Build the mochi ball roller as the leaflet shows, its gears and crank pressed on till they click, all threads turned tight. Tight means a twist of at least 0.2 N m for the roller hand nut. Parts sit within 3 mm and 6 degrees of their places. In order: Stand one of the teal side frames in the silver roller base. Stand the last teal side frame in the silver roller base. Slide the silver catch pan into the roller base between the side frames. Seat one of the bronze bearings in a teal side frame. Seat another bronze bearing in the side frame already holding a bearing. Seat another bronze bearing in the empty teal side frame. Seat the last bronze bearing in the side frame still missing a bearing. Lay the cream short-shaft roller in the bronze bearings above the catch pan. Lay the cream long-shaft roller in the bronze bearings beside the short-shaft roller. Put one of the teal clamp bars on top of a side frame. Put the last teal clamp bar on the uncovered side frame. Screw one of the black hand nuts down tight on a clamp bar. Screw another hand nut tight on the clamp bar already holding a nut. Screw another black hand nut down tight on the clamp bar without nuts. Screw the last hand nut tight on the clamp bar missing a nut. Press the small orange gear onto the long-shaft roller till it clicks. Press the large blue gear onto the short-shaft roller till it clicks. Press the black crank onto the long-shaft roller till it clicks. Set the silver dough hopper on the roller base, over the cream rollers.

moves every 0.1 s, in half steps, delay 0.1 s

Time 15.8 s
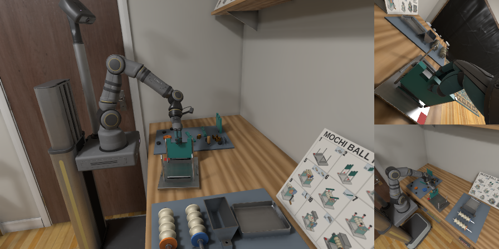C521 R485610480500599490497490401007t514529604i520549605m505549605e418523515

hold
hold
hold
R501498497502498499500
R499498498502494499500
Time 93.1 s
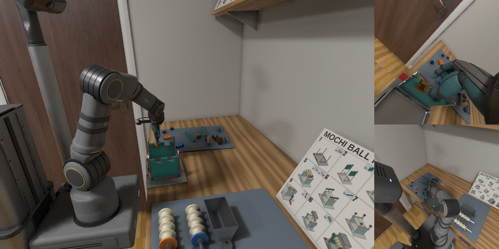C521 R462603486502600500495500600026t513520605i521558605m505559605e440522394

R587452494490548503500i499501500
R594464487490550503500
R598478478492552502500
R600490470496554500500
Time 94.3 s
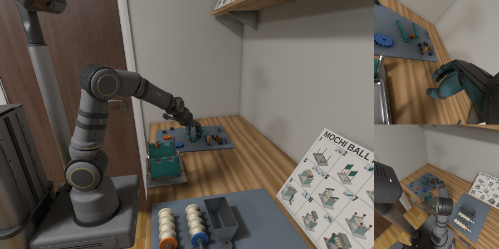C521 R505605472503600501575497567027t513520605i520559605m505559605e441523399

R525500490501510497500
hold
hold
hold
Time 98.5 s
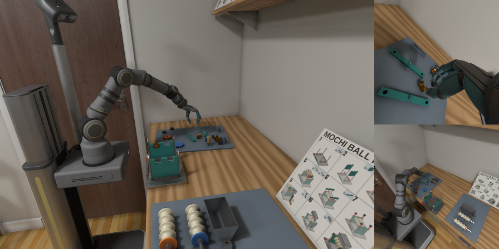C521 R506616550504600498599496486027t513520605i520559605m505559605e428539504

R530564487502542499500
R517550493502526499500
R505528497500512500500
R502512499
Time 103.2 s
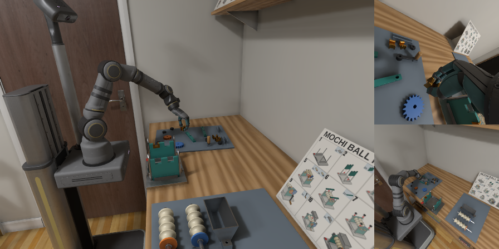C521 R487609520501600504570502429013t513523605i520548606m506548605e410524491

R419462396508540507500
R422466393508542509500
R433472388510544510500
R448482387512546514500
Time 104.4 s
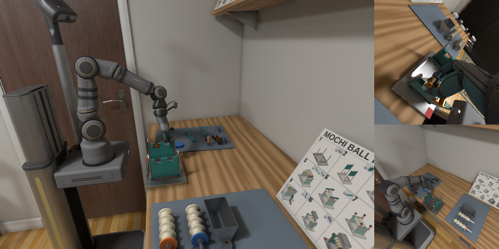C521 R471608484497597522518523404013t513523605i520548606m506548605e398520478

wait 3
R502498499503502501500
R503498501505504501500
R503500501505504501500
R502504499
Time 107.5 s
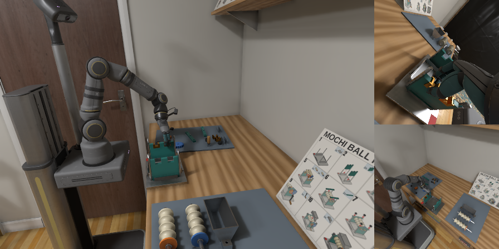C521 R471615486501600498516498401013t513523605i520548605m505548605e406522485

hold
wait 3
R502500499
hold
hold
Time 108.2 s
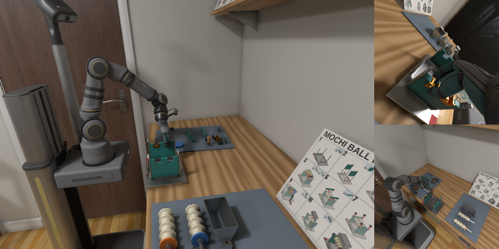C521 R471615486501600498516498401013t513523605i520548605m505548605e406522485

R502502499t501510497i499495498m500496498
Rt500501500i500499500m500499500
Rt500499500i500501500m500501500
Rt500499500i500502500m500502500
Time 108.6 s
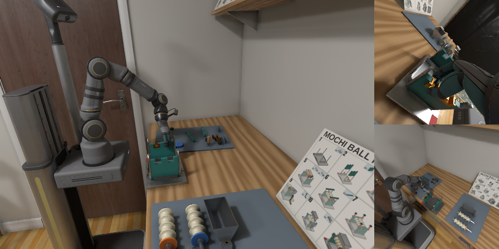C521 R471615486501600498516498401016t513521605i520550605m506550605e407522485

Rt500499500i500502500m500503500
Rt500498500i500503500m500503500
Rt500495500i500508500m500507500
Rt500497500
Rt500501500m500505500
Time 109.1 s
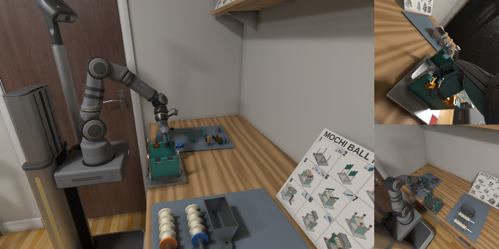C521 R471615486501600498516498401026t513517605i520556605m506556605e407522485

Rt500503500
hold
hold
R500482500
R502464499
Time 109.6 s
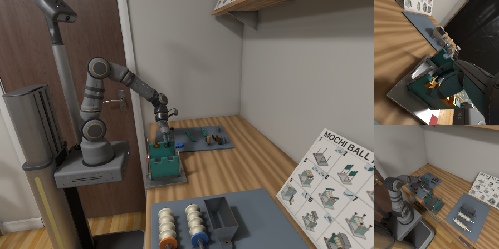C521 R471615486501600498516498401026t513520605i520558605m506558605e406522485

R503438498499500498500
R511422498497502499500
R530420496496502498500
R553430495495504499500
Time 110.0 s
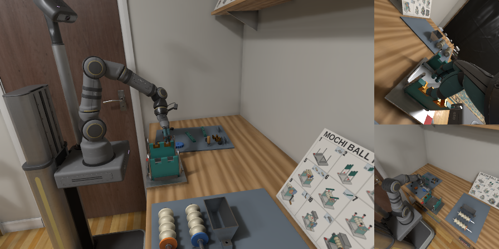C521 R472604486502600497515497401026t513520605i520558605m506558605e402521482

R579460493492504498500
R595492493492504498500
R601526495492502498500
R596548495493500500500
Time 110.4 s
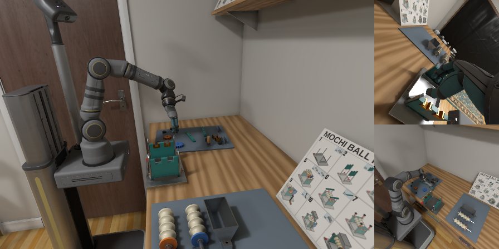C521 R486598485503600493513493401026t513520605i520558605m506558605e413525487

R586562497494498501500
R572566497496498500500
R555556499496498500500
R536540498
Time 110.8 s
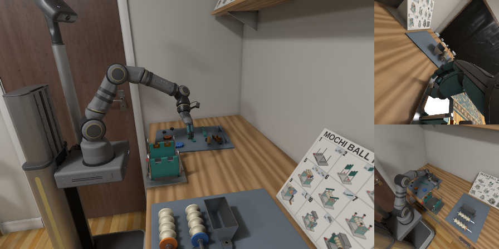C521 R501608484502599489513489401026t513520605i520558605m506558605e427533493

R520522498
hold
hold
hold
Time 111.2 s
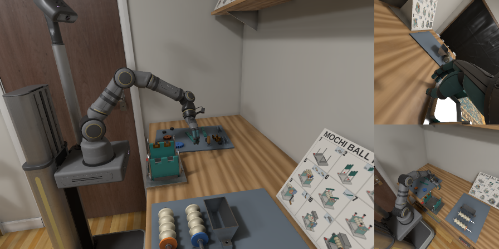C521 R504612484502599488514488402026t513520605i520558605m506558605e429535494

hold
hold
B501503500
B503512500
B507524500
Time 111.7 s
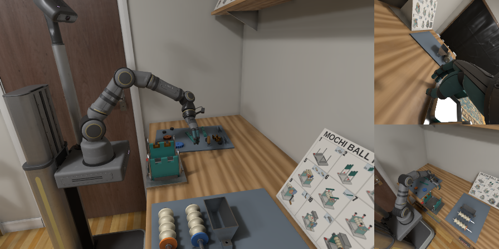C521 R504612485502599488514488402026t513520605i520558605m506558605e429535496

B510536499
B513546499
B515554499
B516560500
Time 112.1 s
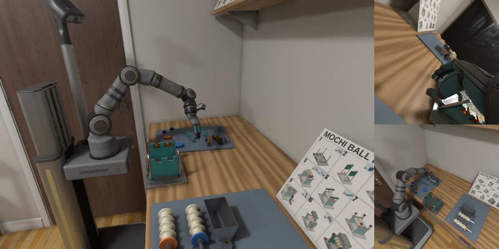C521 R507612504502599488513488402026t513520605i520558605m506558605e432535515

B517562500
B517561499
B516557499
B514551499
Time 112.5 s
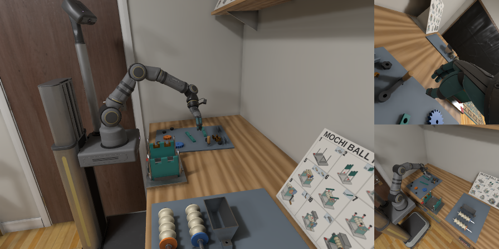C521 R511612531502599488513488402026t513520605i520558605m506558605e436535541

B512543499
B509532500
B506519500
hold
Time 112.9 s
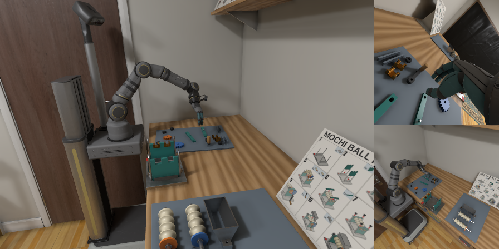C521 R513612546502599488513488402026t513520605i520558605m506558605e438535556

hold
R499498498
hold
hold
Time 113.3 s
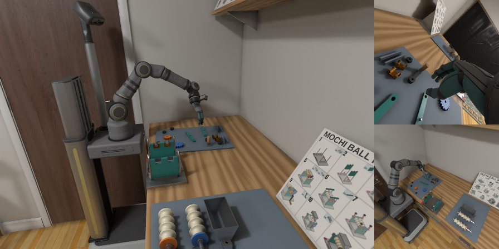C521 R513612546502599488513488402026t513520605i520558605m506558605e438535556

hold
R518494499
R538488501497500499500
R559488503493502500500
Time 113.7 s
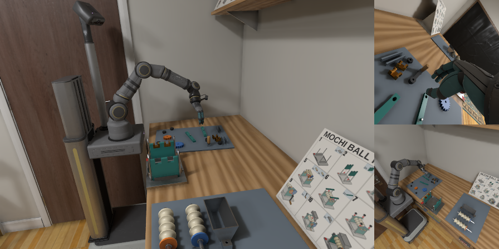C521 R516611546502599488513487402026t513520605i520558605m506558605e440537557

R571496503490502499500
R574516501490502499500
R570538501490502499500
R558562501492502498500
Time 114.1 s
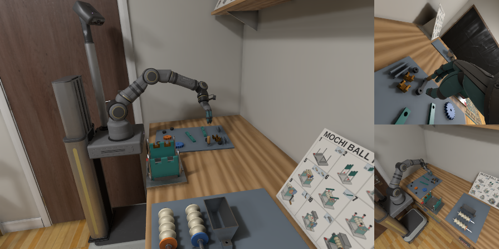C521 R529613546502598481511481402026t513520605i520558605m506558605e450549560

R545578502494502497500
R530572499496500498500
R515556498
R506530499
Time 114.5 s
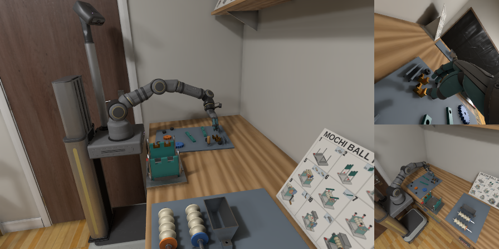C521 R535625546502598478511478403026t513520605i520558605m506558605e456562561

hold
hold
hold
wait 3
R497498499
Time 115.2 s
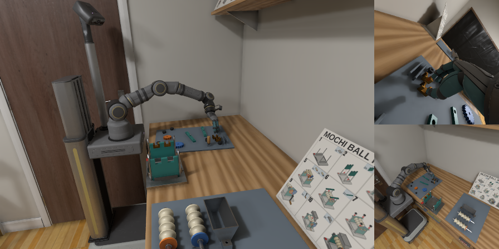C521 R535627546502598478511478403026t513520605i520558605m506558605e457563561

hold
hold
hold
R501510497t500501500m500499500
R500520496
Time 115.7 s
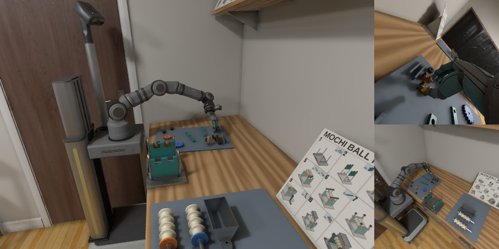C521 R535627546503598478511478403025t513520605i520558605m506558605e456563562

R500530496498500501500
R500532496
R501530497
R501526497502500499500
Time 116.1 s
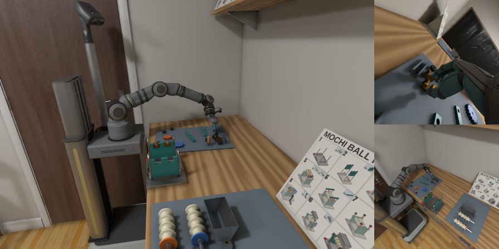C521 R535632546502597477511477403024t513521605i520558605m506557605e457566562

R499520498512500500500
R500514500522500501500
R500510500527500503500m500501500
R502508499525500504500m500501500
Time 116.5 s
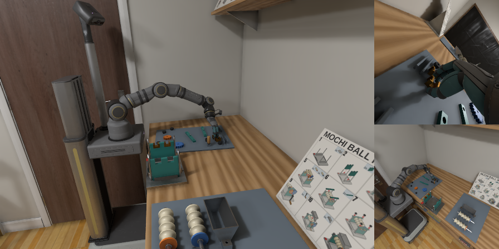C521 R535635546502599485511485402022t513523604i520558605m506557605e458564560

R500506500t500497500
R500506500508500502500t500496500
Rt500495501
Rt500494501
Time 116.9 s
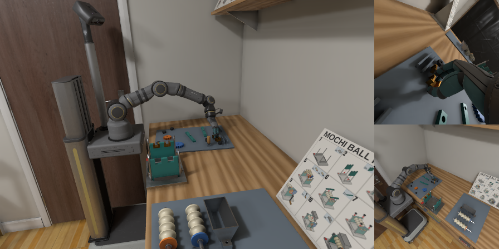C521 R535636546501600494511494401021t513525603i520558605m506558605e458562558

Rt500493501
Rt500497501i500497500m500498500
Rt500501501i500495500m500495500
Ri500495500
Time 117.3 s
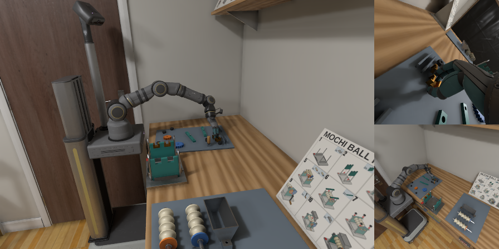C521 R535636546501600495511495401020t513524604i520557605m505557605e458562558

Rt500502501i500494500m500495500
Rt500498501i500498500m500499500
Rt501505499i499497499m500497499
Rt501511496i498494497m499494497
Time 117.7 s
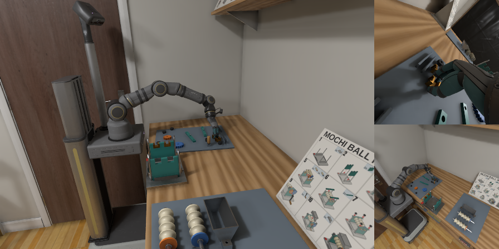C521 R535636546501600495511495401015t513525605i521553606m506554606e458562558

Rt502516494i498492497m499492496
hold
Rt502516495i499491498m500492497
hold
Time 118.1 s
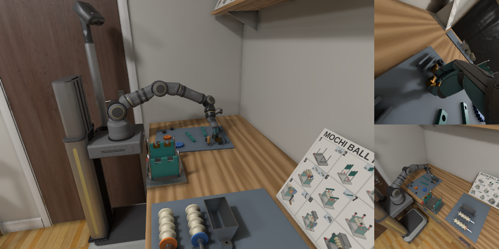C521 R535636547501600495511495401013t513527604i520553605m505552605e458562558

hold
hold
R500484496500500500500
R497462490503500501500
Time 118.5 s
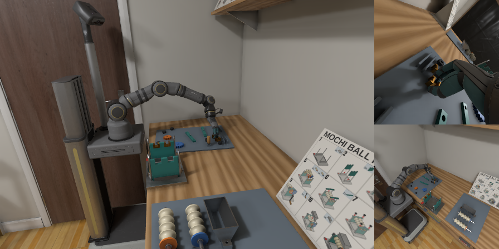C521 R535636546501600495511495401013t513527604i520552606m505552605e458562557

R487432470508500502500
R476414447514500504500
R462412422517500506500
R453418410517500506500
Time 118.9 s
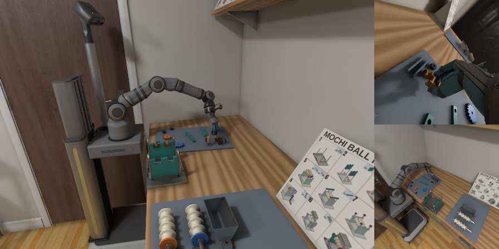C521 R532624540499600501511501401013t513527604i520552606m505552605e453549552

R442428400518500508500
R436436394517500506500
R432444389516500507500
R427450385515500505500
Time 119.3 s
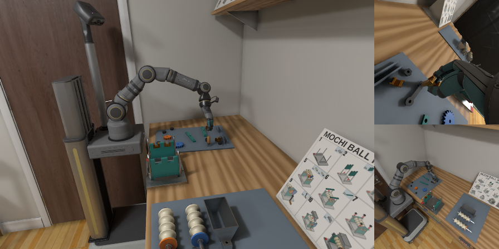C521 R521611523496599512511512401013t513527604i520552606m505552605e442535541

R423456383512500505500
R419462380512500505500
R417468380509498504500
R414474379508498502500
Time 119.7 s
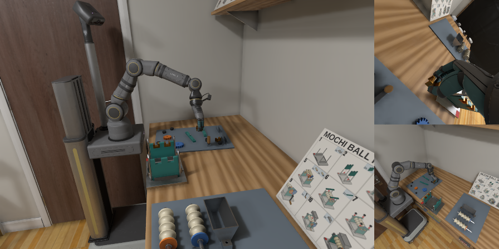C521 R507604502493598520511521403013t513527604i520552606m505552605e430527534

R411478378504498500500
R411484378502498499500
R409490379502498499500
R409498379501496497500
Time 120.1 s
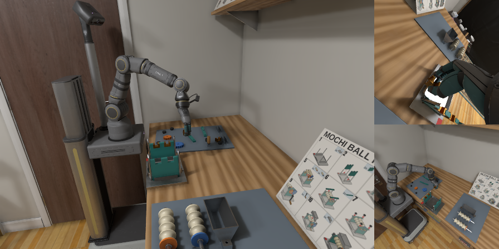C521 R490600480493597523512524404013t513527604i520552606m505552605e421524530

R410506381
R411512383498496497500
R419522392498498497500
R429530405498498497500
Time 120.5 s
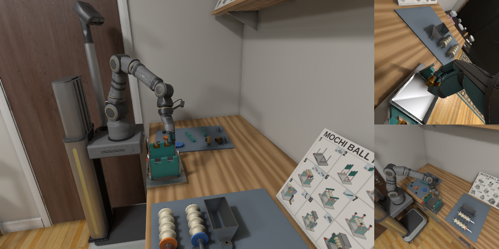C521 R474601459495597523515524404013t513527604i520552606m505552605e418524525

R448534430499498498500
R470532455
R485520478
Rt501516494i499492497m499493497
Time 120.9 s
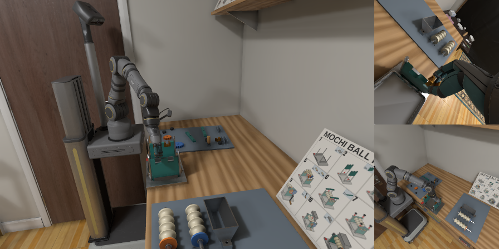C521 R465607447496597523516524404013t513527604i520552606m505552605e419525520

hold
hold
R503500501
R503500501502500499500
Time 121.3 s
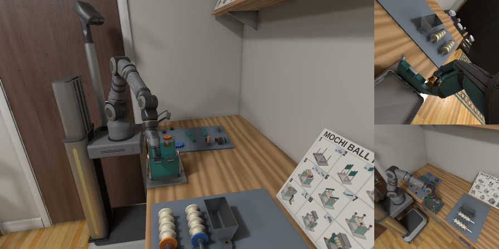C521 R464608446496597523516523404013t512527604i520552605m505552605e419525520

R503498501503500498500
R503498501505502497500
R503502501
R503506501503500498500
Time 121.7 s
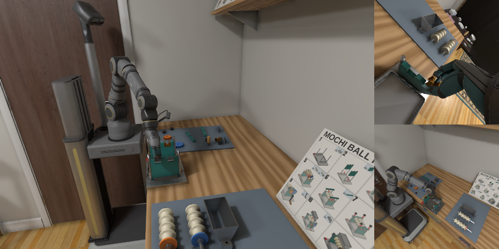C521 R465608446497597525516525405013t512527604i520552605m505552605e420525520

R502510499
R500510500
R501508502
R500504504
